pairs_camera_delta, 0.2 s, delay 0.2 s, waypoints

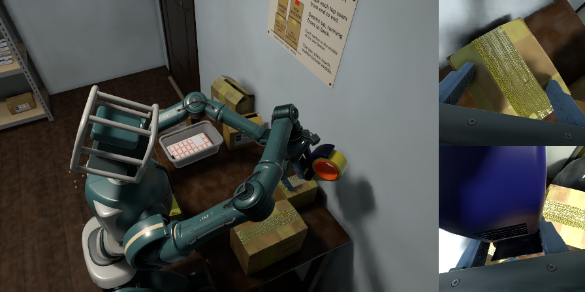R 283 74 1065, 41 80 43, -59 59 -55, 58. L 290 123 1274, 52 71 47, -35 69 -64, 99. Base. Camera 1895, -2 -68 -73

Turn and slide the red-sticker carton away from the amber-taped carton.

R: position x=+0 y=-20 z=-21 rotation rx=-0.1 ry=+0.1 rz=+0.0 grip=-10 | L: position x=-3 y=-20 z=-12 rotation rx=-0.1 ry=+0.3 rz=+0.3 grip=-5 | base forward=+1 left=+0 turn_left=+0.0
